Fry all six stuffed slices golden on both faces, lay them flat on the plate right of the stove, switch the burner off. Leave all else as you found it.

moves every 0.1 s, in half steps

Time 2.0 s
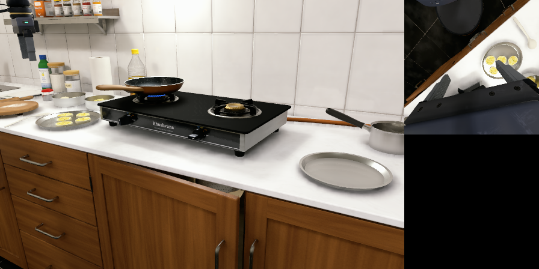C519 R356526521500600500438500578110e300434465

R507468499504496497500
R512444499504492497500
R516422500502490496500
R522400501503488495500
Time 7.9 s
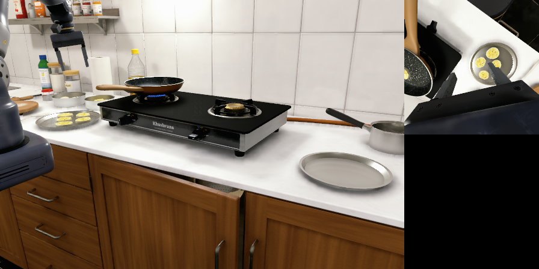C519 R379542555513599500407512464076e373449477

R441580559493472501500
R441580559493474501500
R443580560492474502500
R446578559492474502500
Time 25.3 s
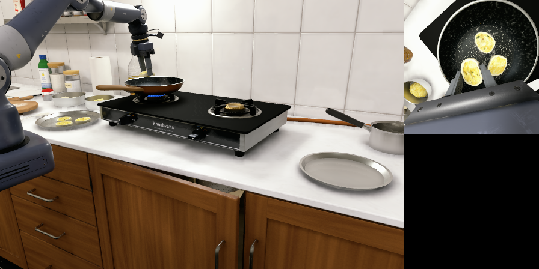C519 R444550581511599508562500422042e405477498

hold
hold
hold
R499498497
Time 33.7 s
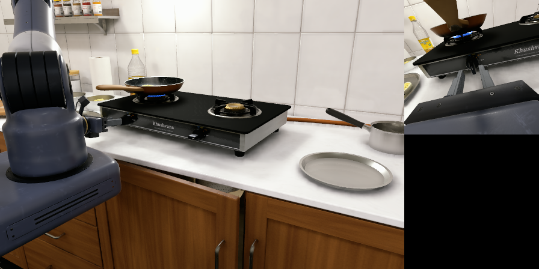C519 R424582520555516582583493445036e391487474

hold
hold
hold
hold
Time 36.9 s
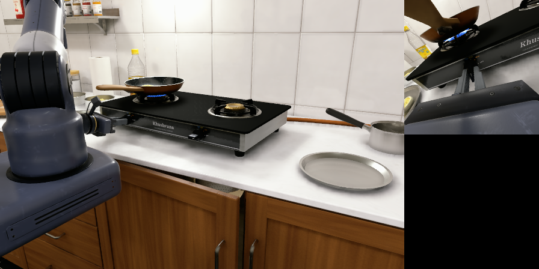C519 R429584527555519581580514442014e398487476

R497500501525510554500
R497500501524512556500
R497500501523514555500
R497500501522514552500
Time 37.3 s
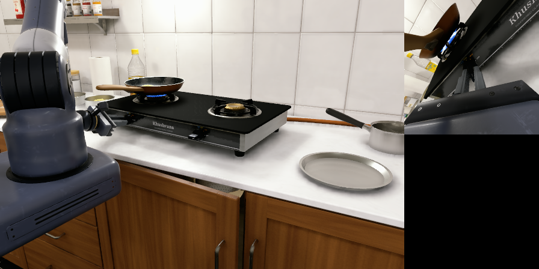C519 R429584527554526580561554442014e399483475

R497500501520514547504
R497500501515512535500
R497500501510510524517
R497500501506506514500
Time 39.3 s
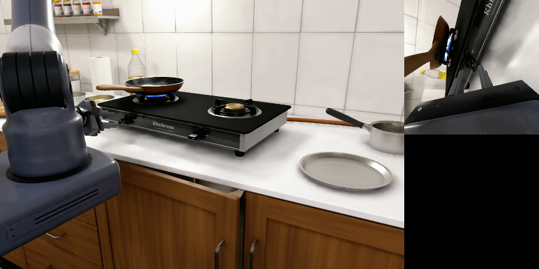C519 R423581519553531579538575445032e394478469

hold
hold
hold
hold
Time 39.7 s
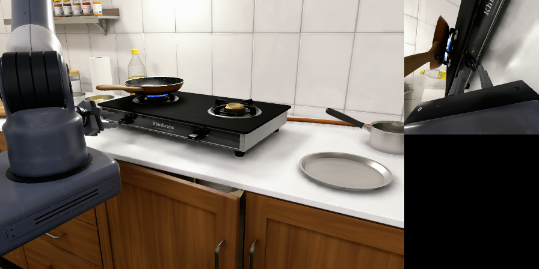C519 R423581519553531579538575445032e394478469

R508496493495498497500
R519494485487496491500
R535490478477492483500
R546488468468488479500
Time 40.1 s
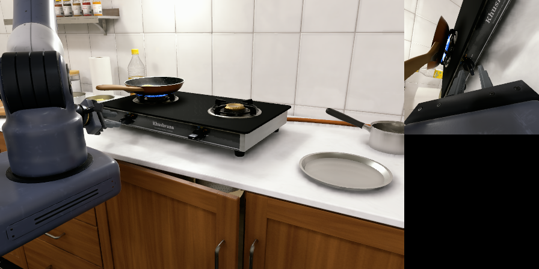C519 R427580516553535577545566440032e397474468

R557480460463488476500
R565474455460492474500
R566470453461498475500
R564464452464506478500
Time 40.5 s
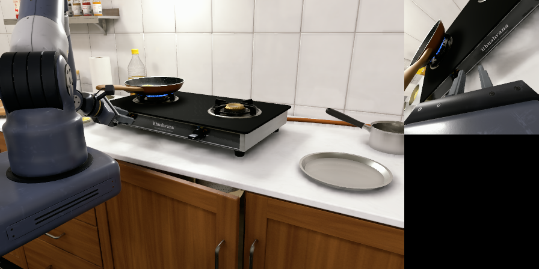C519 R440575507556546569559537428032e409462462

R561460453468514483500
R562456452472520485500
R560456455473522490500
R559454461470522497500
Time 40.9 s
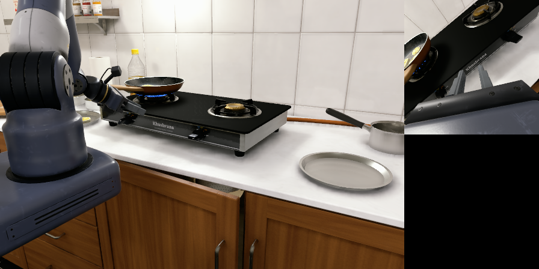C519 R453566498569553550551513415032e416451450

R559454475470520509500
R557452492471518521540
R545452517475516530540
R529454543481514535540
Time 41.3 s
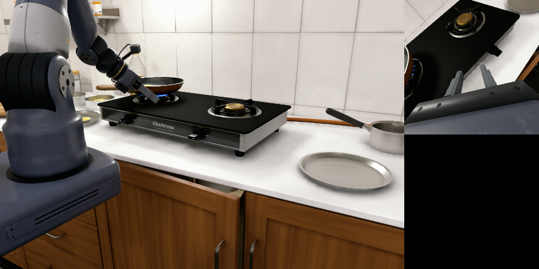C519 R465555497565571528538501408046e426442434

R511460569486510531540
R495468586490504522540
R481476599495500513540
R472478608496500507500
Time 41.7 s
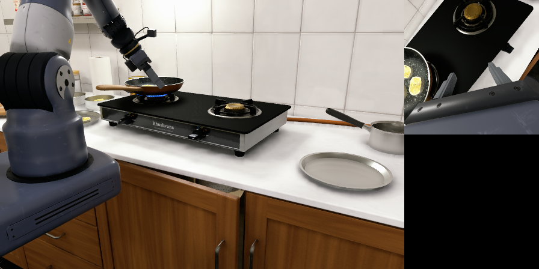C519 R465548515553583519534500406082e428444439

R469478613497498505500
R469478613
R469476613501498503500
R468476615500498504500
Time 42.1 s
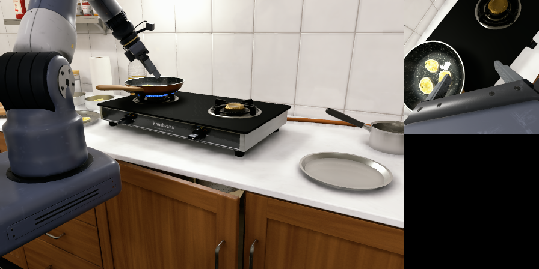C519 R458543541550585518534499406104e426454454

R471476614500498504500
R470476611501498503500
R475476598501498503500
R479480582
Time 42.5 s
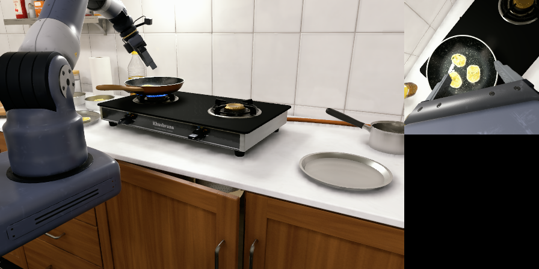C519 R451539565548586517535499406104e424471471

R486484556504498502500
R490488536
R496490516
hold
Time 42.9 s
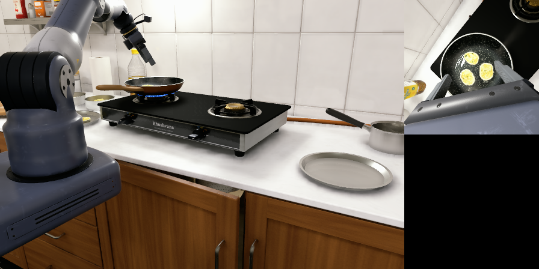C519 R449537574547587518536500407104e423482478

hold
hold
hold
hold
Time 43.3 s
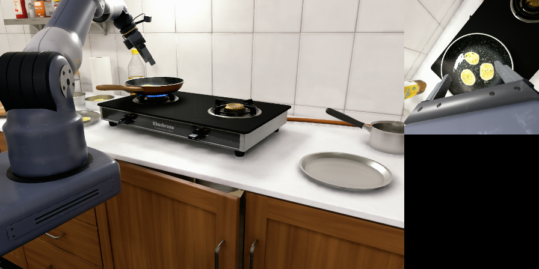C519 R449537574547587518536500407104e423482478

hold
hold
hold
hold
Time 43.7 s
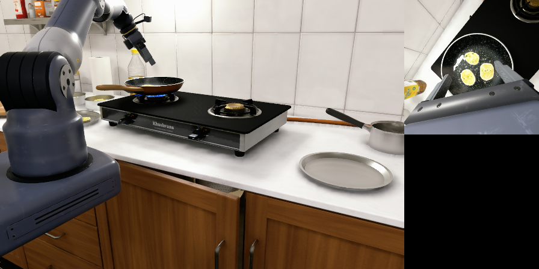C519 R449537574547587518536500407104e423482478

hold
hold
hold
hold
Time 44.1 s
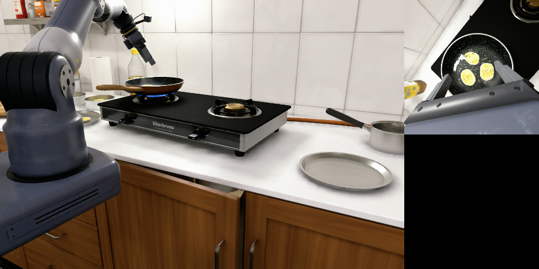C519 R449537574547587518536500407104e423482478

hold
hold
hold
hold
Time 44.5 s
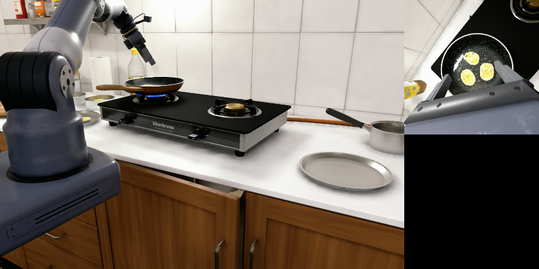C519 R449537574547587518536500407104e423482478

hold
hold
hold
hold
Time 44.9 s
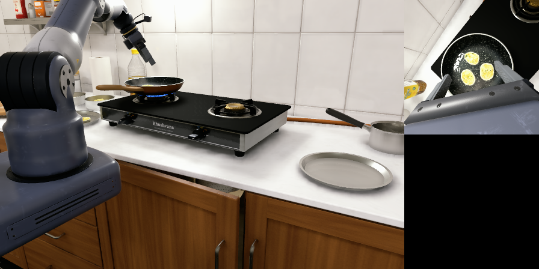C519 R449537574547587518536500407104e423482478

hold
hold
hold
hold
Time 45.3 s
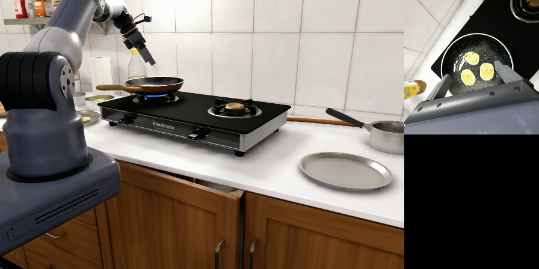C519 R449537574547587518536500407104e423482478

hold
hold
hold
hold
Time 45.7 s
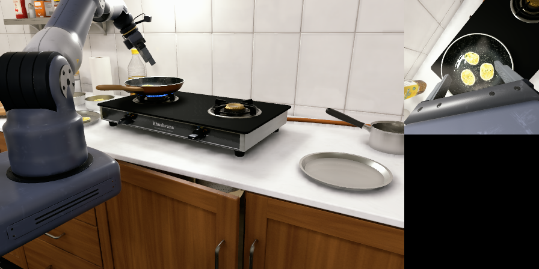C519 R449537574547587518536500407104e423482478

hold
hold
hold
hold
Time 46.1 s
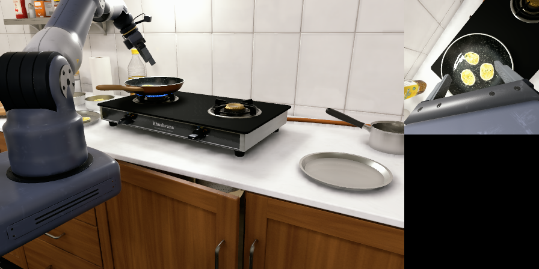C519 R449537574547587518536500407104e423482478

hold
hold
hold
hold
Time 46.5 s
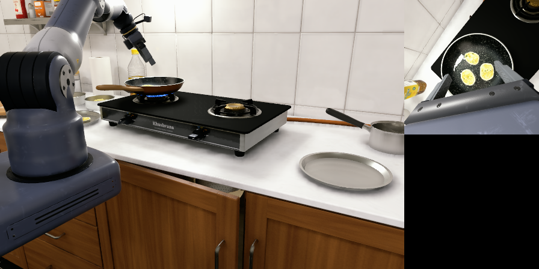C519 R449537574547587518536500407104e423482478

hold
hold
hold
hold
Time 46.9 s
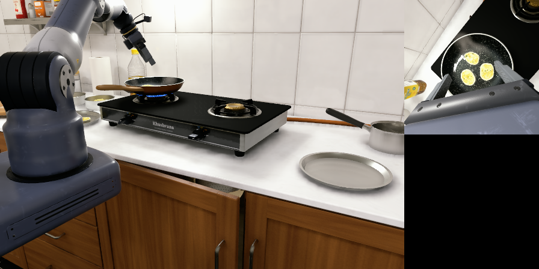C519 R449537574547587518536500407104e423482478

hold
hold
hold
hold
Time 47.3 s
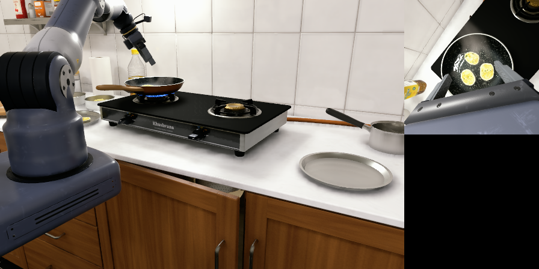C519 R449537574547587518536500407104e423482478

hold
hold
hold
hold
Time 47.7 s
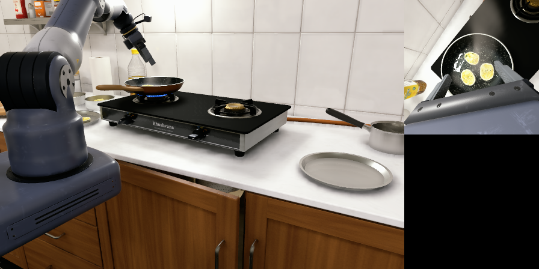C519 R449537574547587518536500407104e423482478

hold
hold
hold
hold
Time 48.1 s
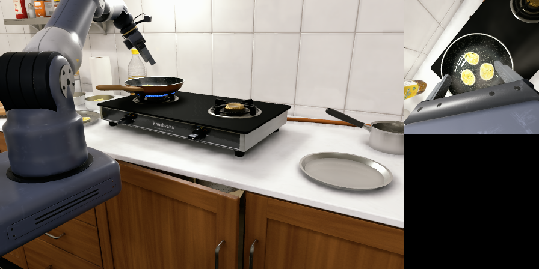C519 R449537574547587518536500407104e423482478

hold
hold
hold
hold
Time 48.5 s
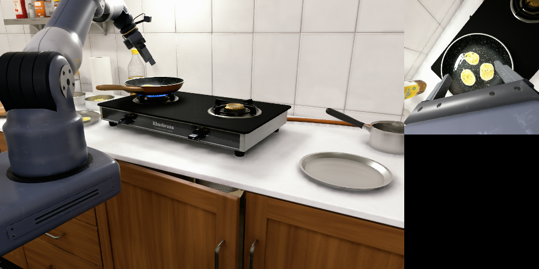C519 R449537574547587518536500407104e423482478

hold
hold
hold
hold
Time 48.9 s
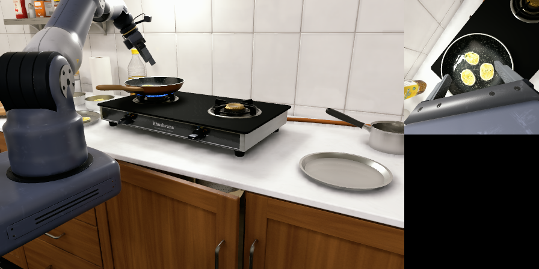C519 R449537574547587518536500407104e423482478

hold
hold
hold
hold
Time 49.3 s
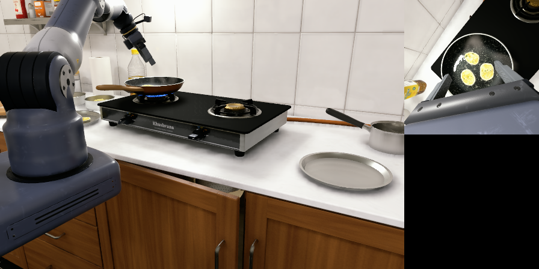C519 R449537574547587518536500407104e423482478

hold
hold
hold
hold
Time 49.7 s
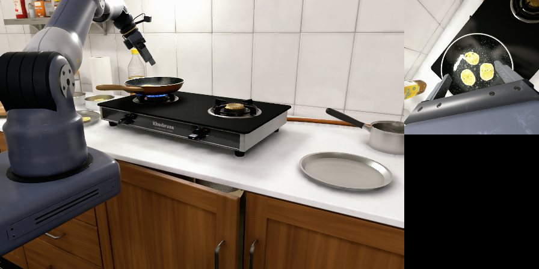C519 R449537574547587518536500407104e423482478

hold
hold
hold
hold
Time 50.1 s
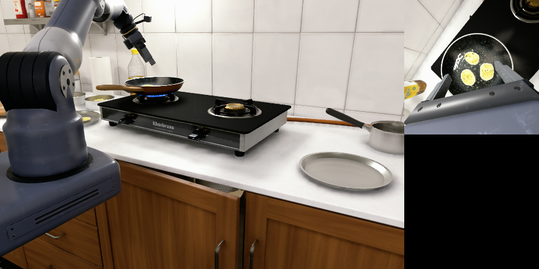C519 R449537574547587518536500407104e423482478

hold
hold
hold
hold
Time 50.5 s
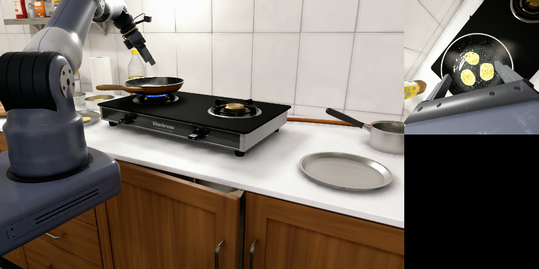C519 R449537574547587518536500407104e423482478

hold
hold
hold
hold
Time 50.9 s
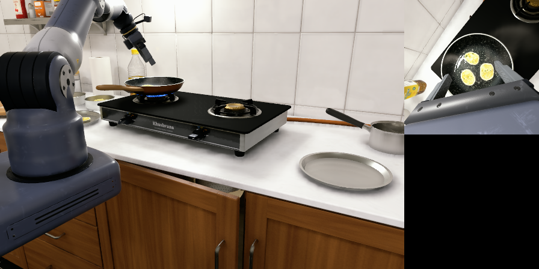C519 R449537574547587518536500407104e423482478

hold
hold
hold
hold
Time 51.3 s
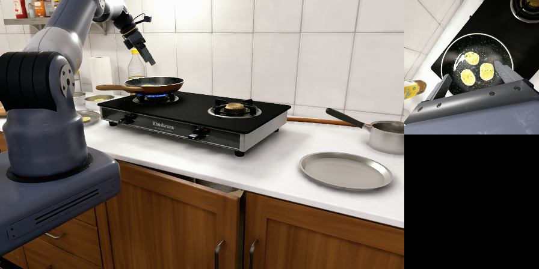C519 R449537574547587518536500407104e423482478

hold
hold
hold
hold
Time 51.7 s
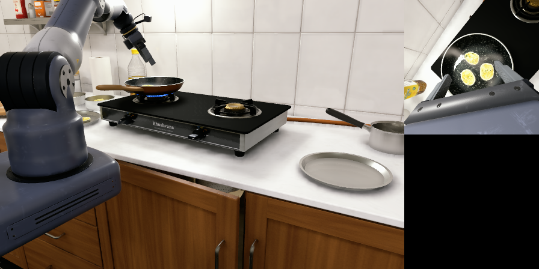C519 R449537574547587518536500407104e423482478

hold
hold
hold
hold
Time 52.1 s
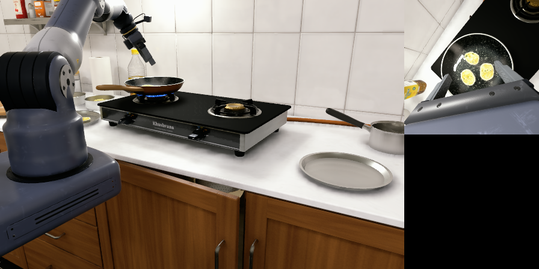C519 R449537574547587518536500407104e423482478

hold
hold
hold
hold
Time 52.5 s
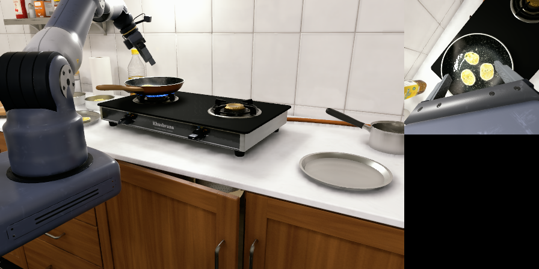C519 R449537574547587518536500407104e423482478

hold
hold
hold
hold
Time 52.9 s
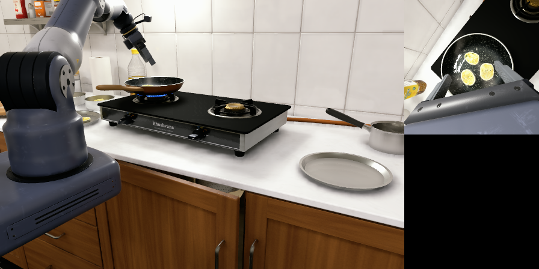C519 R449537574547587518536500407104e423482478

hold
hold
hold
hold
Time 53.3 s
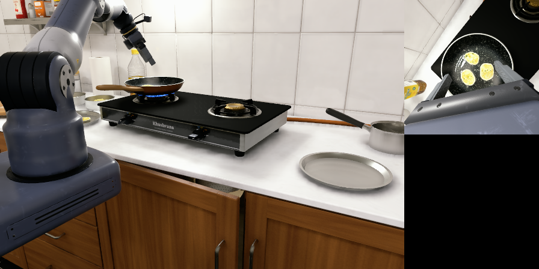C519 R449537574547587518536500407104e423482478

hold
hold
hold
hold
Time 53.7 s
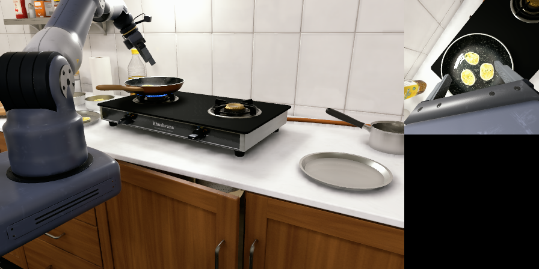C519 R449537574547587518536500407104e423482478

hold
hold
hold
hold
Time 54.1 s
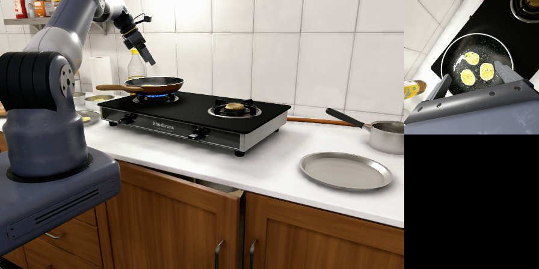C519 R449537574547587518536500407104e423482478

hold
hold
hold
hold
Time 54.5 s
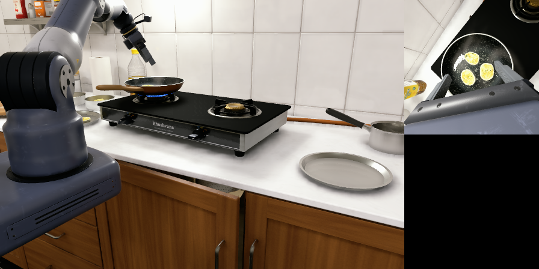C519 R449537574547587518536500407104e423482478

hold
hold
hold
hold
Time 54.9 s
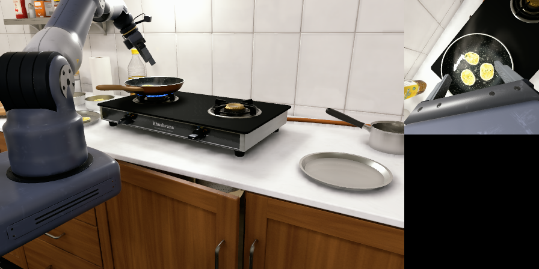C519 R449537574547587518536500407104e423482478

hold
hold
hold
hold
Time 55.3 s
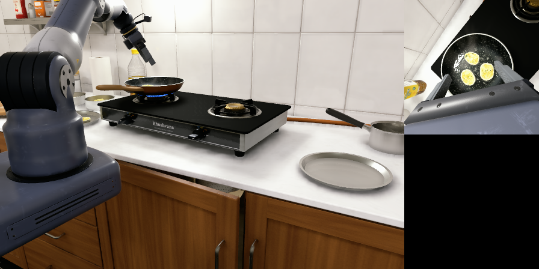C519 R449537574547587518536500407104e423482478

hold
hold
hold
hold
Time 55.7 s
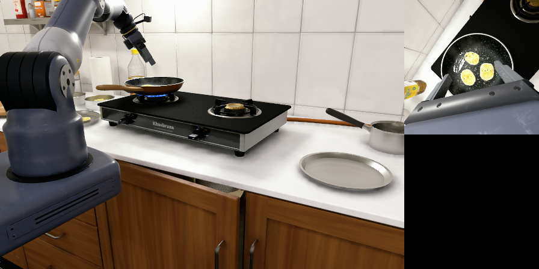C519 R449537574547587518536500407104e423482478

hold
hold
hold
hold
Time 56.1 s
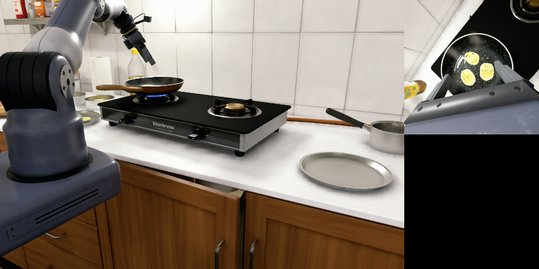C519 R449537574547587518536500407104e423482478

hold
hold
hold
hold
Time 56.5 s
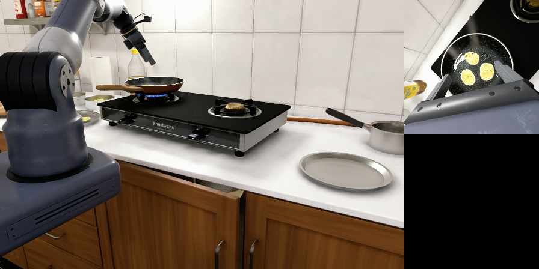C519 R449537574547587518536500407104e423482478

hold
hold
hold
hold
